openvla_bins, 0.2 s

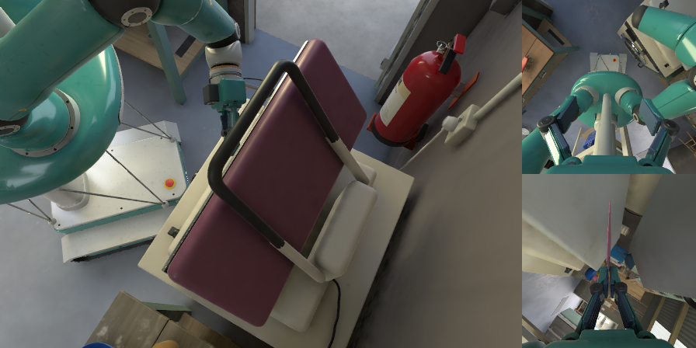R -57 -51 714, 9 100 0, 50 -5 -86, 2. L -268 -442 469, -2 37 93, 28 89 -35, 96. Camera 827, 2 -37 -93

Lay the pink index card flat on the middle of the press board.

140 158 119 131 122 131 0 128 128 128 128 128 128 255
